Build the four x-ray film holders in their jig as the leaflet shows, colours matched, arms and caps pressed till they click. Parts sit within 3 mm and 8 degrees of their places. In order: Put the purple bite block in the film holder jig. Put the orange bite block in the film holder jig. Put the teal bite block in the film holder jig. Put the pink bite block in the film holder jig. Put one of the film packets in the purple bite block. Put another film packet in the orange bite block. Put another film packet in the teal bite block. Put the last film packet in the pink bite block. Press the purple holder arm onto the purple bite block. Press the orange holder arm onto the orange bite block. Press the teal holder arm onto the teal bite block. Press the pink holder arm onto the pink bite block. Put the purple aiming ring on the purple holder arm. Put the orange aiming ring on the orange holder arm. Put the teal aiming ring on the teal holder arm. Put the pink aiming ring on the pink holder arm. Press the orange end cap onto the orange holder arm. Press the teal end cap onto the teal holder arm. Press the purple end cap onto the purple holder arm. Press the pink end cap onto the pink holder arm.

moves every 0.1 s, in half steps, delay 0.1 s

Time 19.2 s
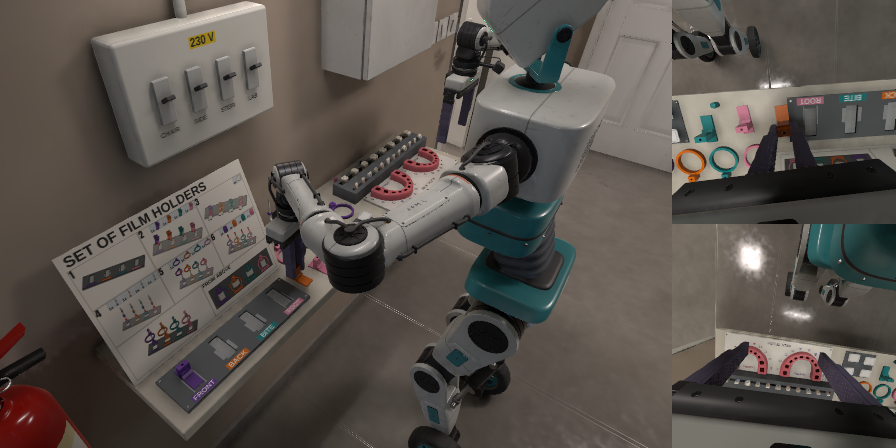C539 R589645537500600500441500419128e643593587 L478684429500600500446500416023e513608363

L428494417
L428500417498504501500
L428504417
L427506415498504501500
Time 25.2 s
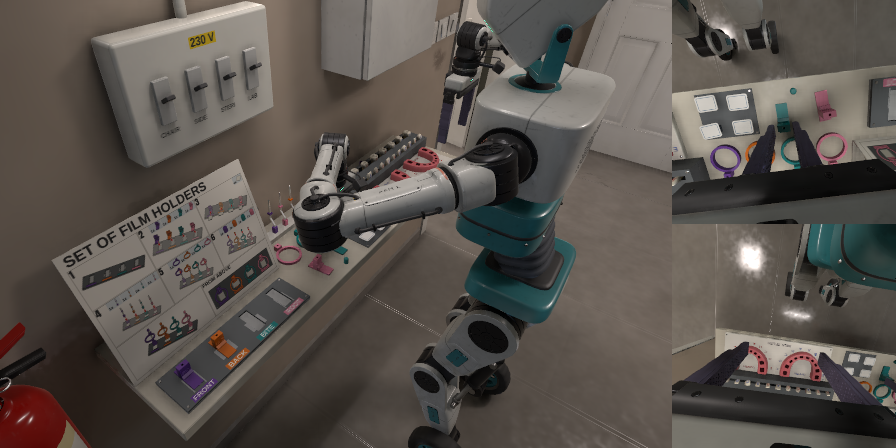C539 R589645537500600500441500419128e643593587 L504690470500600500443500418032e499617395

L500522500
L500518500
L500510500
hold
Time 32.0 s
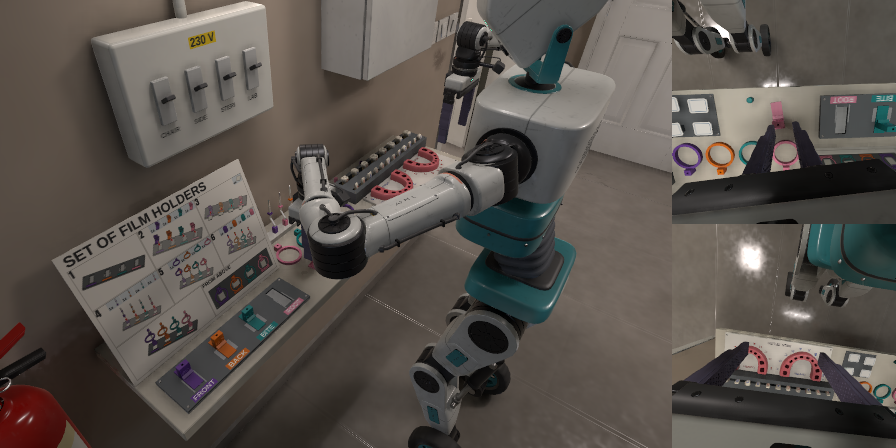C539 R589645537500600500441500419128e643593587 L493685450500600500450500413032e505612376

hold
hold
hold
L498508501500498500500
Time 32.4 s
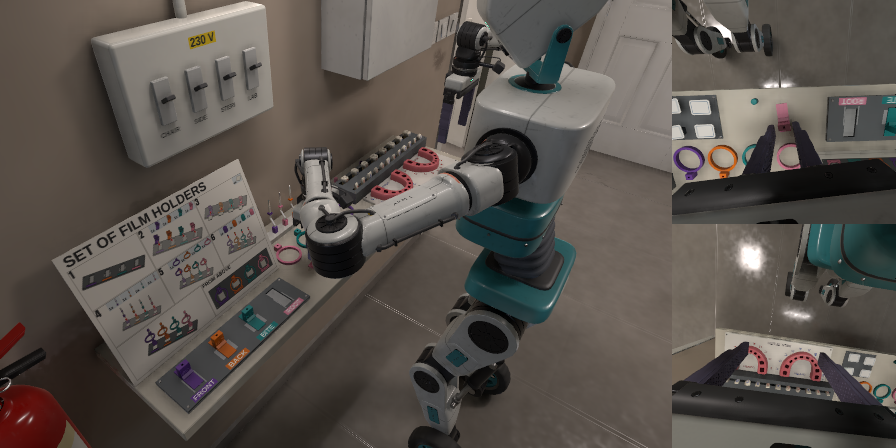C539 R589645537500600500441500419128e643593587 L494687450500600500450500413032e505612376

L498516501
L500522500
L502524499
L501522497
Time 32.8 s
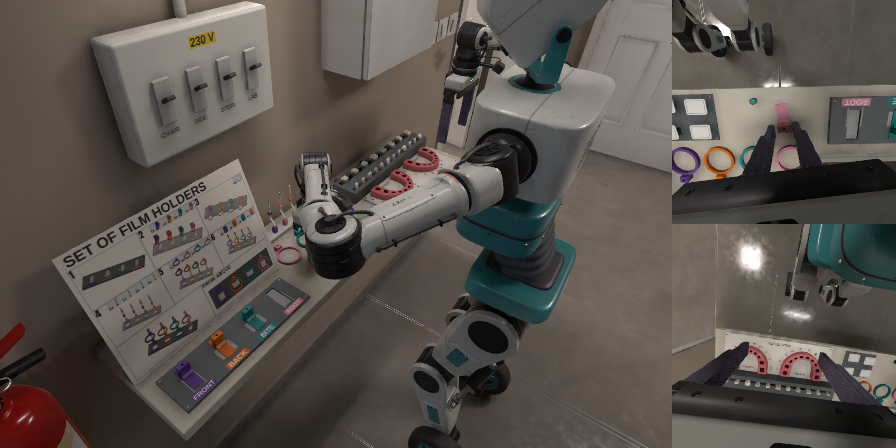C539 R589645537500600500441500419128e643593587 L494691450500600500451500413032e505614376

L500518500e498496504
Le498496504
L498502501
hold
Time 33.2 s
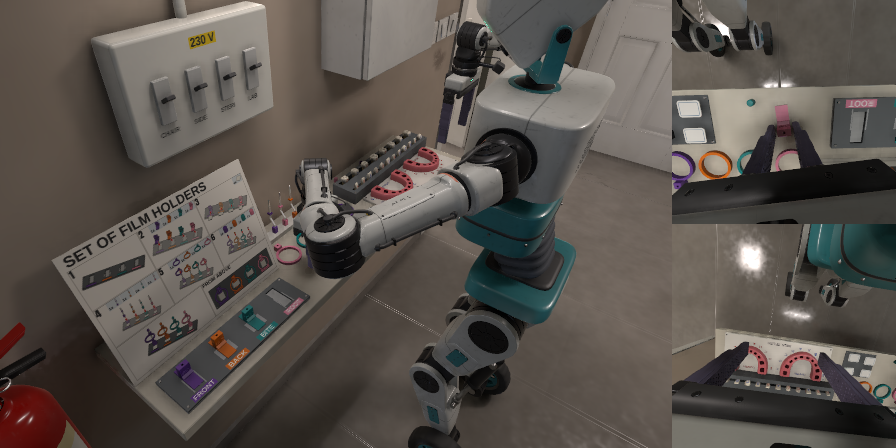C539 R589645537500600500441500419128e643593587 L494694450500600500451500413032e505613377

L500500500500500500468
hold
hold
hold
hold
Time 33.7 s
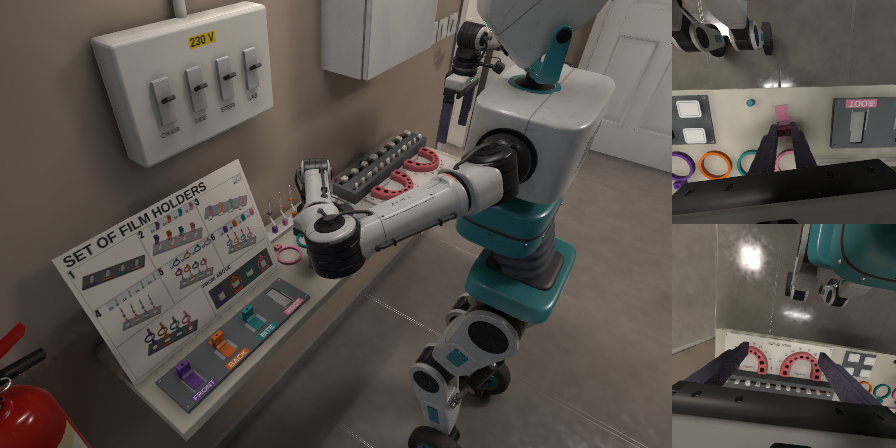C539 R589645537500600500441500419128e643593587 L494693450500600500451500413023e505613377

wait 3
L499488498
L494478494
L476478475500504500500
L456486452500508500500
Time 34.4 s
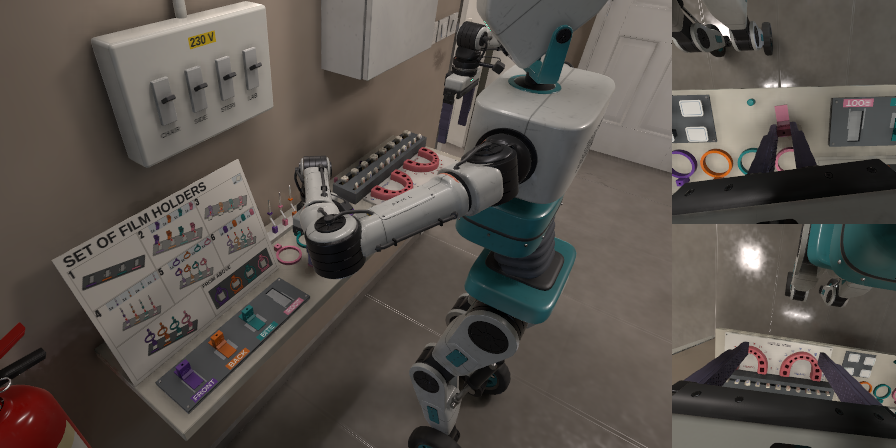C539 R589645537500600500441500419128e643593587 L493690449500600500451500413023e506612375

L440488437500508500500
L436488431500508500500
L435488429498510501500
L437490432498510501500
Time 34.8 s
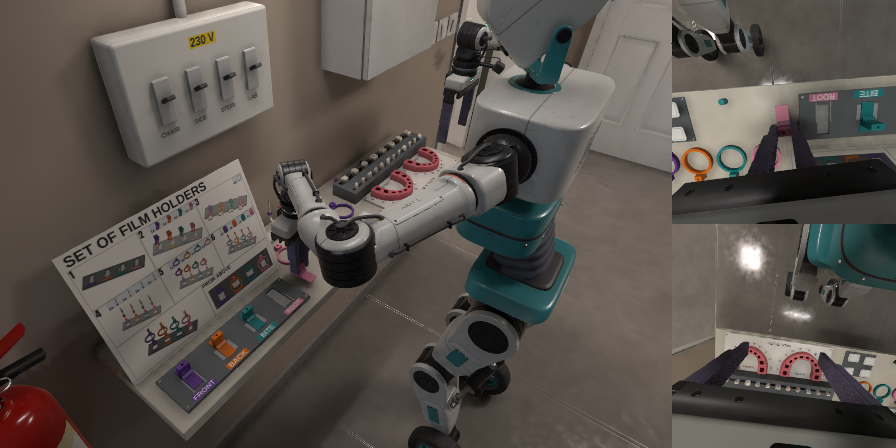C539 R589645537500600500441500419128e643593587 L480688435501600501445501417023e511609366

L447498445500506500500
L462508459498504501500
L481516479498504501500
L493518492
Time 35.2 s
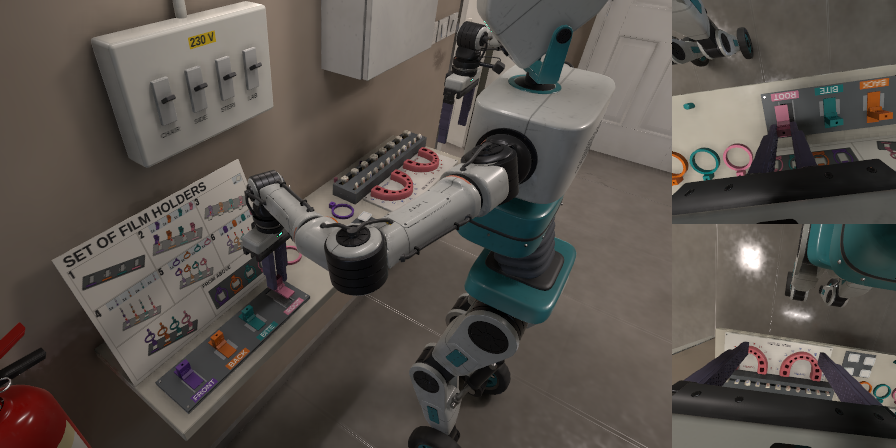C539 R589645537500600500441500419128e643593587 L470688424501600500441500419023e513608364

hold
hold
L501500502
hold
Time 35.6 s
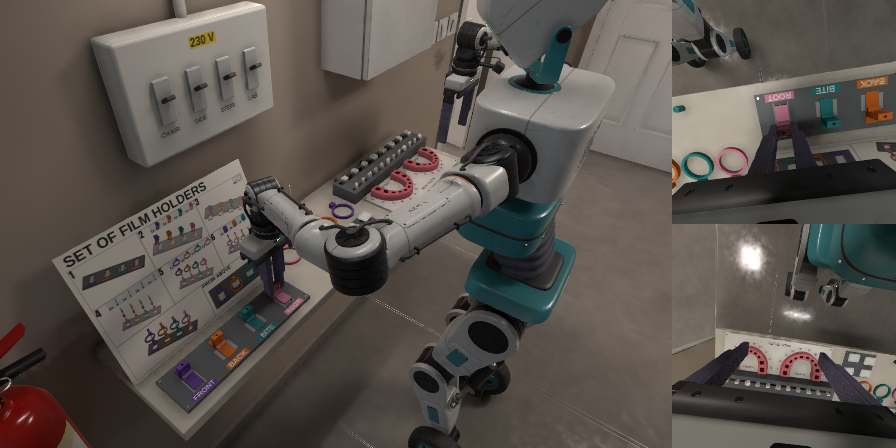C539 R589645537500600500441500419128e643593587 L470690424500600500440500420023e513609364

hold
L500504500
L500506500
L498510501
L498512501
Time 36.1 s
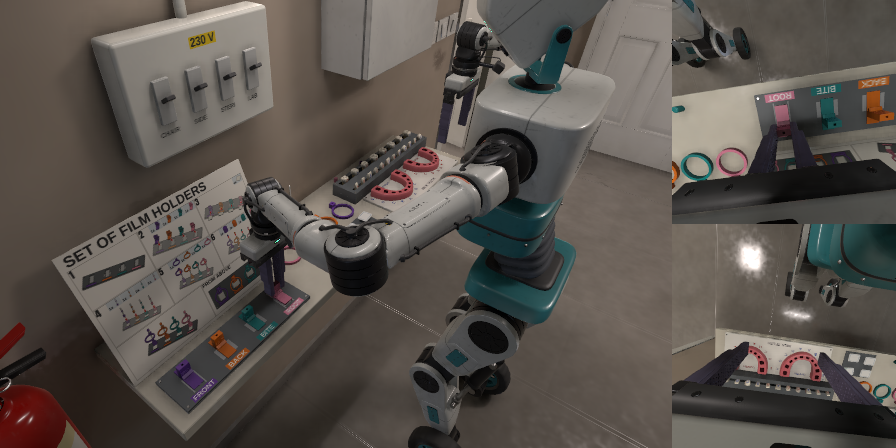C539 R589645537500600500441500419128e643593587 L470691424501600500440500420023e512609364

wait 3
L500502500500500500510
L500502500500500500509
hold
hold
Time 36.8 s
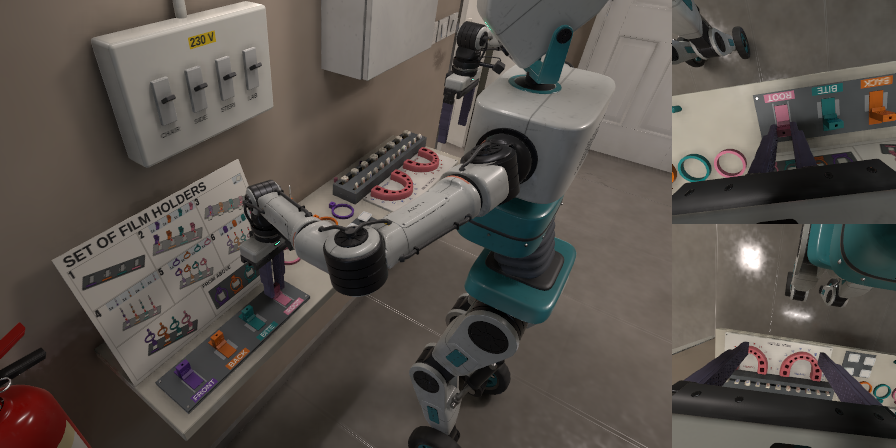C539 R589645537500600500441500419128e643593587 L470692424500600500441500420023e512609364

hold
hold
L500492500
L500478500
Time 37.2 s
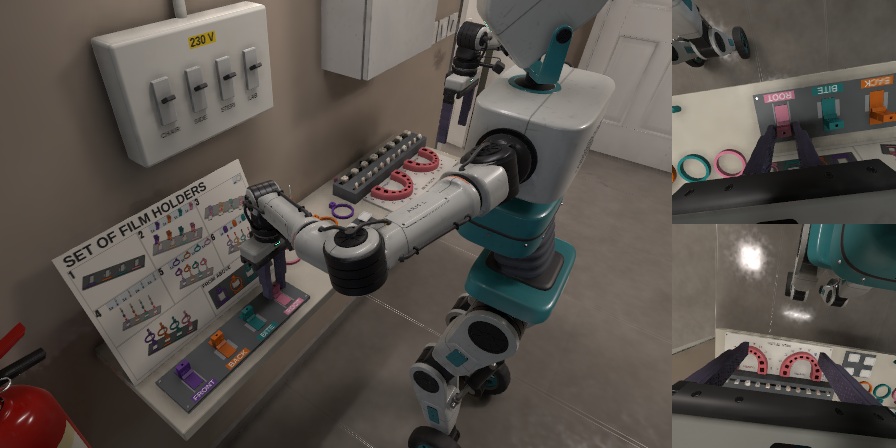C539 R589645537500600500441500419128e643593587 L470692424501600500440500420032e512609364

L502464503500504500500
L505454509500514500500
L514462520500522500500
L526480533500530500500
